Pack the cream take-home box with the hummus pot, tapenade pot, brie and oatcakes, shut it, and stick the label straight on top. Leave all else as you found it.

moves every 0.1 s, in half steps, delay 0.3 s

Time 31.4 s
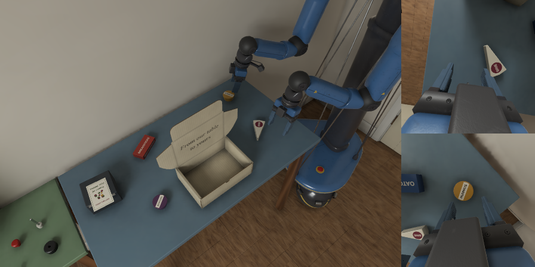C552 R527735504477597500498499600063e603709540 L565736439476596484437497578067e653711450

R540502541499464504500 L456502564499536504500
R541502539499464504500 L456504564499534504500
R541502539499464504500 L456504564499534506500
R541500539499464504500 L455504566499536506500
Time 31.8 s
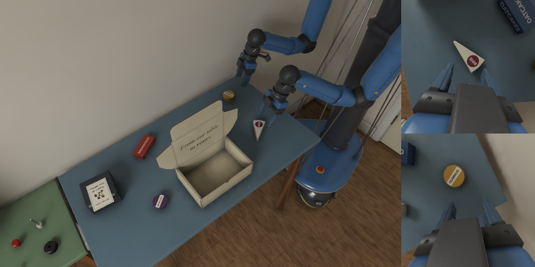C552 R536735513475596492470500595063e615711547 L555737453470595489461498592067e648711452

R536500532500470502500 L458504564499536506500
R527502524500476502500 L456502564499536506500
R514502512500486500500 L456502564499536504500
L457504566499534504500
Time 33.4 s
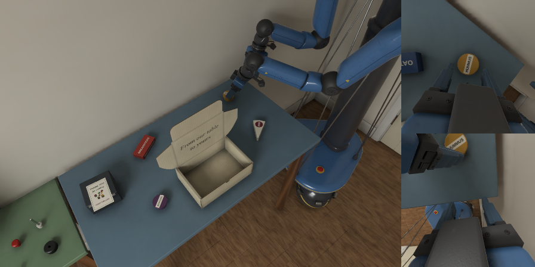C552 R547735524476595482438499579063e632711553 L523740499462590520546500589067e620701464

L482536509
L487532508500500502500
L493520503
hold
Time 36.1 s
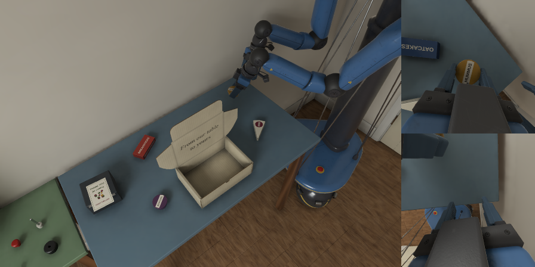C552 R544735521476595481435498576063e628711553 L525731489457590511524499597054e623702461

R446502415497470504500 L535468430500462498500
R449506413498470502500 L535468432500462500500
R451508414498470502500 L535468432498462500500
R451508414496472501500 L534470434498462500500
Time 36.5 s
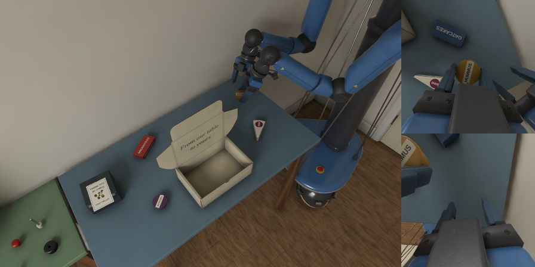C552 R531735503476594476422496562063e613711547 L533724474456590498496500600054e629705458

R451508414496472499500 L529474442500468500500
R450506415496474497500 L523480457500476500500
R448506417496476497500 L514488476500486500500
R449506423496478497500
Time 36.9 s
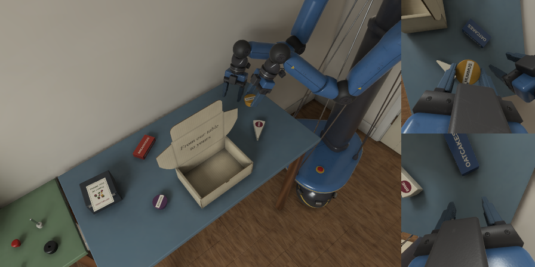C552 R520737484481593470410496543063e598707538 L541717460458590486468500595054e632706456

R458506441496484497500
R470504461496490497500
R485502479
hold
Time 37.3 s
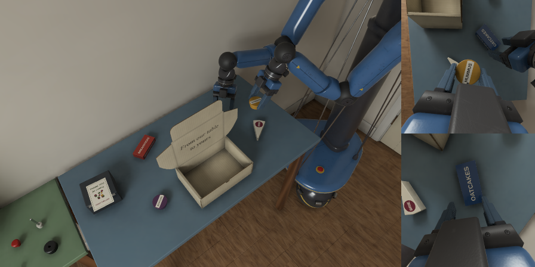C552 R510739465490593465403499526063e583699527 L544714454460590482457499590054e632707455

hold
hold
R499518494500498502500
R496538485
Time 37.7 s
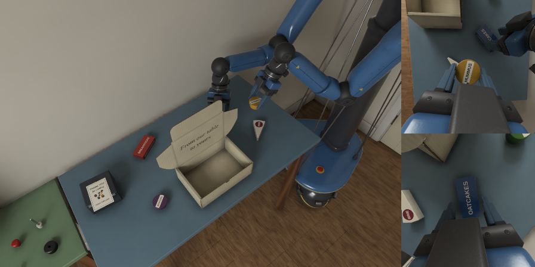C552 R506740459493593463402501521063e577695523 L544714454460590482457499590054e632707455

R496540483500498500500
R498532488
R499518494
hold
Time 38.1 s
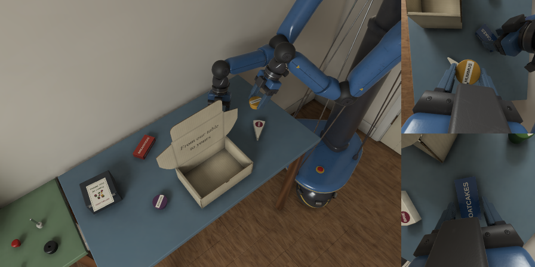C552 R505744458492593463402500520063e577695522 L544714454460590482457499590054e632707455

hold
hold
R500500500500500500496
hold
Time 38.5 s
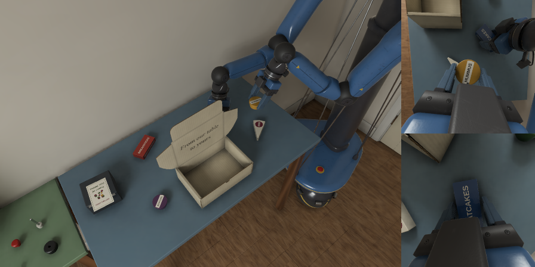C552 R505748456492593463402500520063e577694521 L544714454460590482457499590054e632707455

hold
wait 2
R502500500500500500496
hold
R500500500502500500496
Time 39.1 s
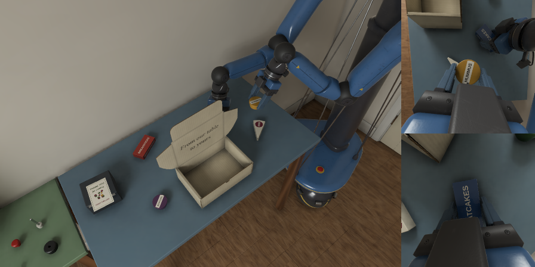C552 R505748456492593463402500520059e577694521 L544714454460590482457499590054e632707455

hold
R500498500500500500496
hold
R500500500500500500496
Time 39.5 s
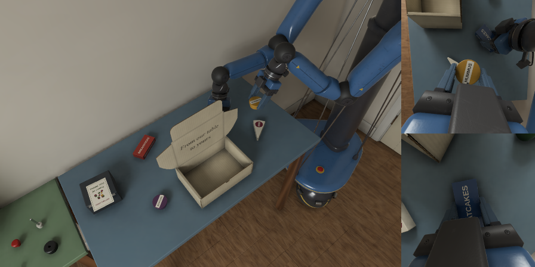C552 R505748456492593463402500520052e577694521 L544714454460590482457499590054e632707455

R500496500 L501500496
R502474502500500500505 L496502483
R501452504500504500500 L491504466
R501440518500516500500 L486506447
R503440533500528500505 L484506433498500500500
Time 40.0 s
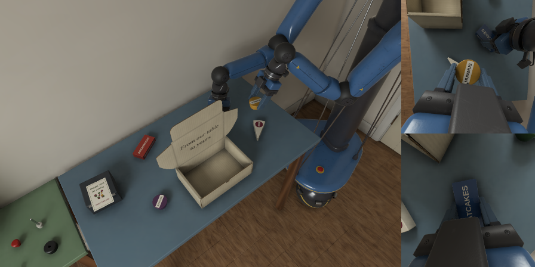C552 R505748456492593464402500520051e576694521 L544714453460590482457499590054e632707455

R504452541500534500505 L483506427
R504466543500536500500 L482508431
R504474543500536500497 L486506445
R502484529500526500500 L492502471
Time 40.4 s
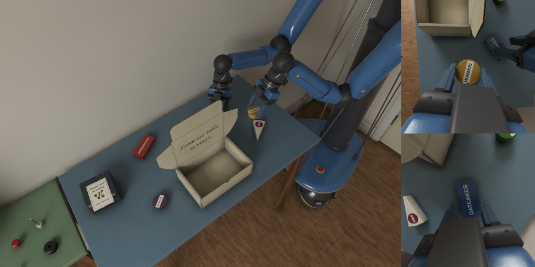C552 R505735461487593465406499534048e579696523 L541716441460590481457500590054e631707451

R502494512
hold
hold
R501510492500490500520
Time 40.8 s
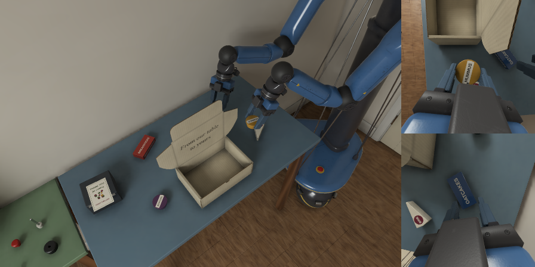C552 R506730469479593468416500554047e583699527 L539717431460590481457500590054e630706448

R501520482500478500500
R500530476500470500500
R500532474500468500500
R501530478500472500500
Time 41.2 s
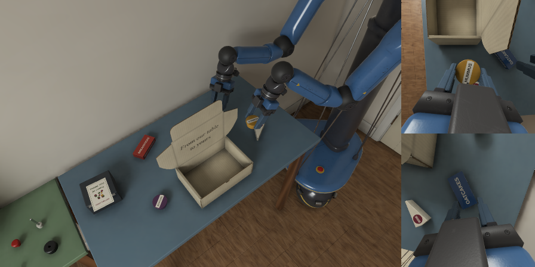C552 R506732468481593468413500550043e583699527 L539717431460590481457500590054e630706448

R501520482500478500500
R502510490500486500500
hold
R500500500
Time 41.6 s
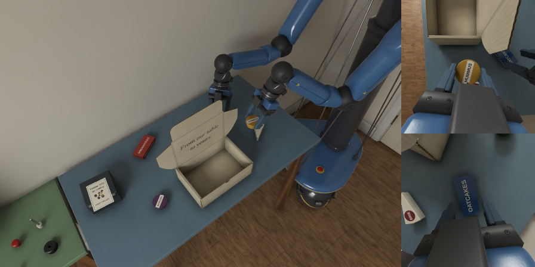C552 R506739463489593464404500529063e580697525 L539717431460590481457500590054e630706448

hold
R500502500
R497518493
R496534487500502498500
R496538485
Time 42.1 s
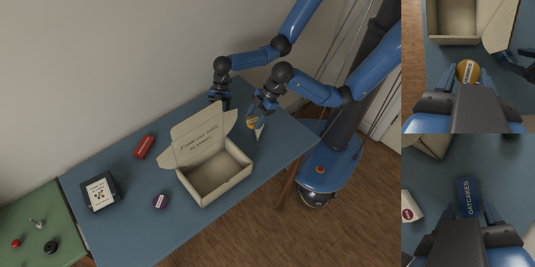C552 R506740462490593464403500525063e579697524 L539717431460590481457500590054e630706448

R496534487
R499520492
R500506498
hold
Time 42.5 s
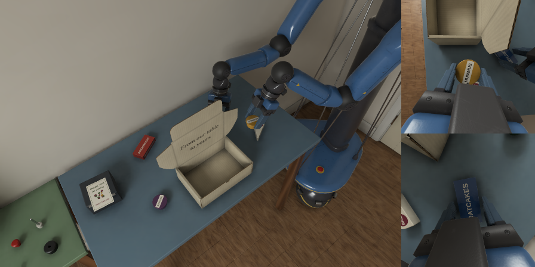C552 R505746459491593464404501526063e578695523 L539717431460590481457500590054e630706448

hold
R500498500500500500496
hold
hold
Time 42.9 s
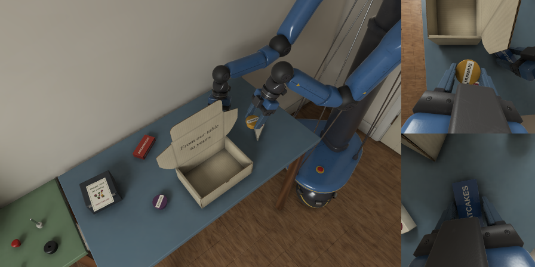C552 R505748458491593464404501526063e578695523 L539717431460590481457500590054e630706448

R500500500500500500496
R500500500500500500496
R500498500500500500496
R500498500500500500496
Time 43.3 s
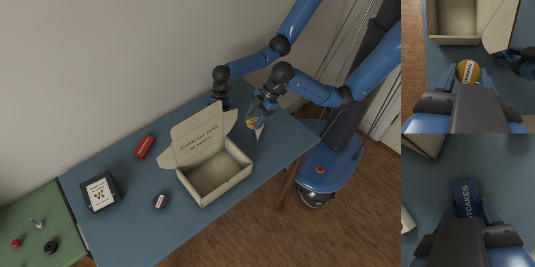C552 R505748458491593464404501526057e578695523 L539717431460590481457500590054e630706448

R500498500500500502496
R500500500500500502496
R502500500
R502496500500500500496
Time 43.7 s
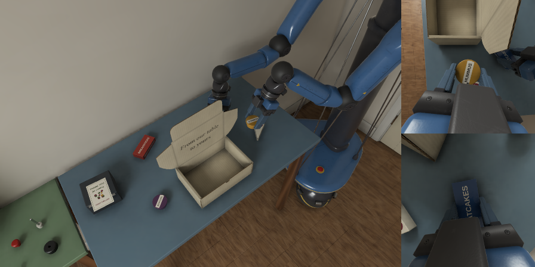C552 R505748458491593464404500526051e578695522 L539717431460590481457500590054e630706448

R500478502
R499456504498504500500
R502440516498514500505
R504436529500524500500
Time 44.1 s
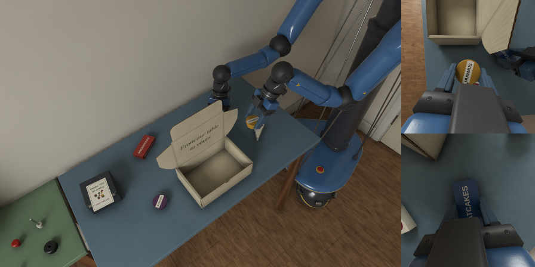C552 R505748458490593464403500526051e578695523 L539717431460590481457500590054e630706448

R504448537500532500500
R504464541500534500500 L500498500
R504474541500534500500
R502474541500534500500
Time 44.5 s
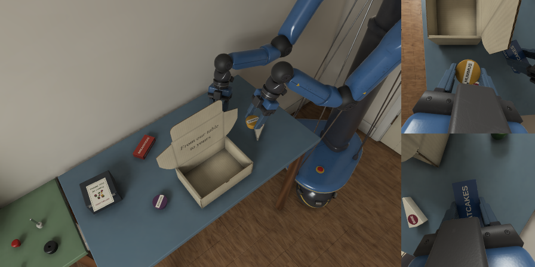C552 R505735463485592465408500539051e580697524 L539717431460590481457500590054e630706448

R502474543500534500500
R504474543500536500500
R506474541502536500500
R506476541502534500500
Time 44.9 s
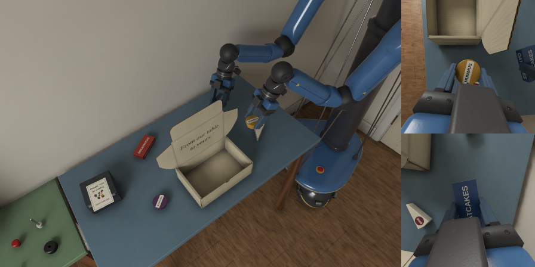C552 R506729472476592470421500562051e584700528 L539717431460590481457500590054e630706448

R504476541500534500500
R504476541500534498500
R503478535500528498500
R502484527500520500500
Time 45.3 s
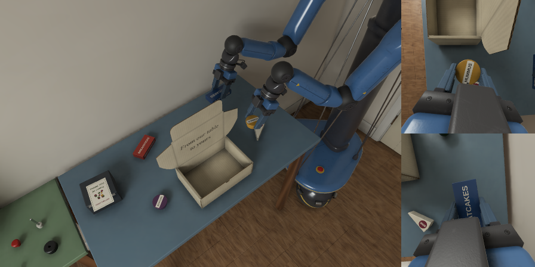C552 R506723481469592478441500581051e587702531 L539717431460590481457500590054e630706448

R502492514500512500500
hold
R500498500
hold
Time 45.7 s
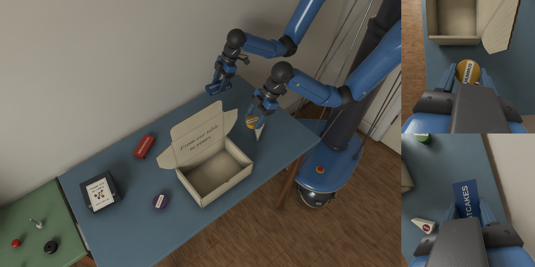C552 R507719488466593484457500590051e588703532 L539717431460590481457500590054e630706448

B500501499
B499508493
B497520483
B496533472
B495542464
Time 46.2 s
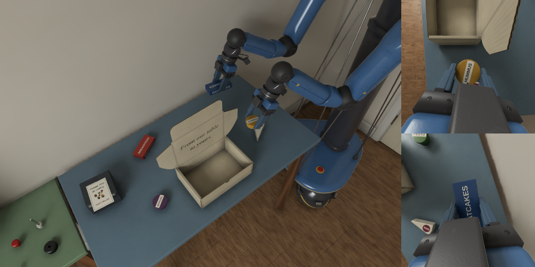C552 R507719489466593484458500591051e588703532 L538717431460590481458500591054e630706448

B495546461
B495543464
B496534470
R497502506500500500500 B498521480
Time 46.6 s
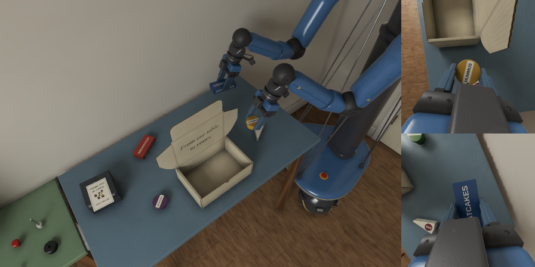C552 R513719489465593487467500594051e596703526 L539717429459590485466500594054e631706439

hold
hold
B500499500
B499502498
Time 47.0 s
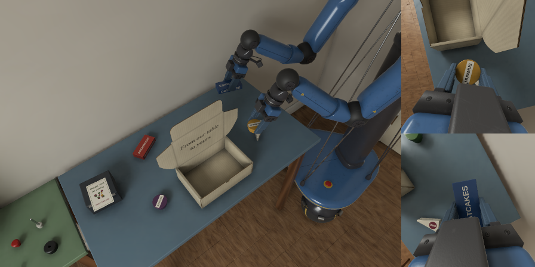C552 R518719488463593491474499597051e605703518 L540717426457590489474500596054e632706428

B499504497
B499505496
B499506496
B499507495
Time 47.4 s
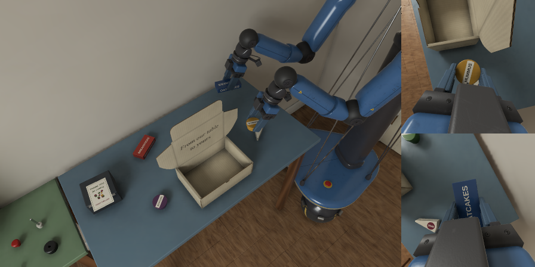C552 R518719490464593490474500597051e605703518 L539717428458590488474500596054e632706428

B499507494
B499507493
B499508493
B499509493
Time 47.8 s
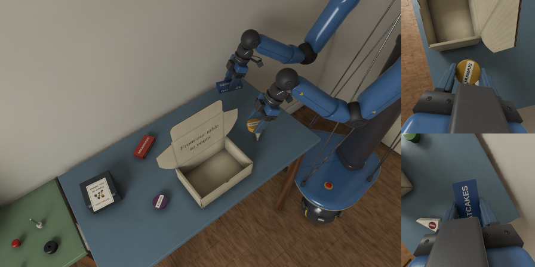C552 R519719489463593491476500597051e607703517 L539717427457590489475500597054e632706426

B499509493
B499509492
B499509491
B499510491
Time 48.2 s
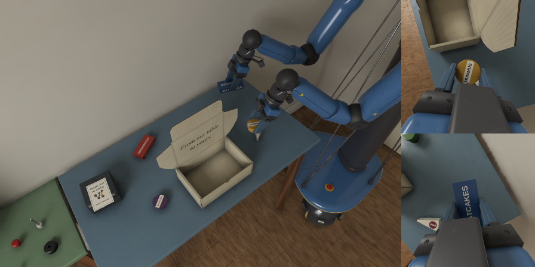C552 R520719489463593492478500598051e609703515 L539717426457590490477500597054e632706424

B498510491
B498511491
B499511491
B499511491
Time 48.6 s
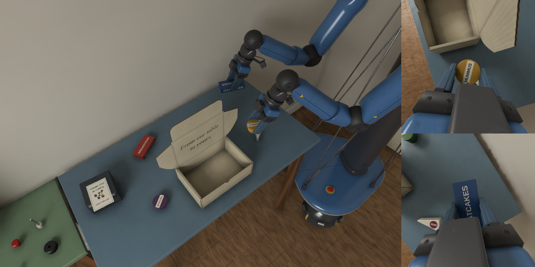C552 R522719489463593493480500598051e611703512 L539717426457590491480500598054e631706421

B499510491
B498510491
B498510491
B499510491
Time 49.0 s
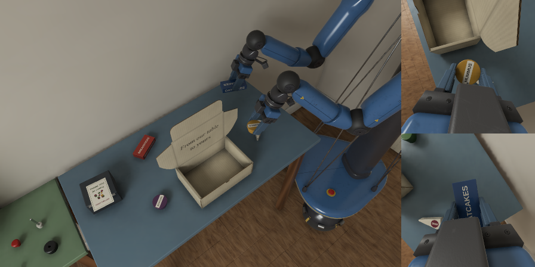C552 R524719489463593494483500599051e613703510 L539717425457590492483500598054e631706417

B499509492
B499508493
B499508493
B499508493
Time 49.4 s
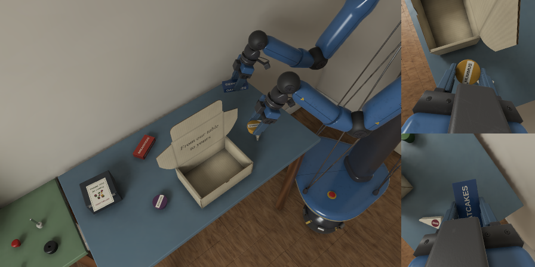C552 R525719489462593495486500599051e616703507 L539717424456590493485500599054e631706414

B499507494
B499506495
B499505495
B499505496
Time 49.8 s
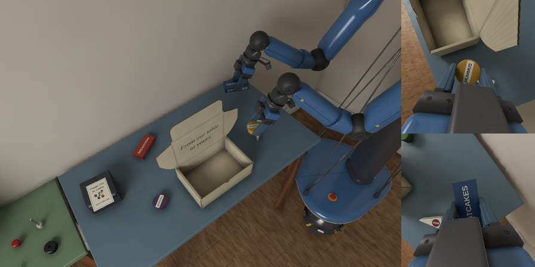C552 R527719488463593496488500599051e617703505 L539717424456590494487500599054e631706412

B500504497
B500503497
hold
hold
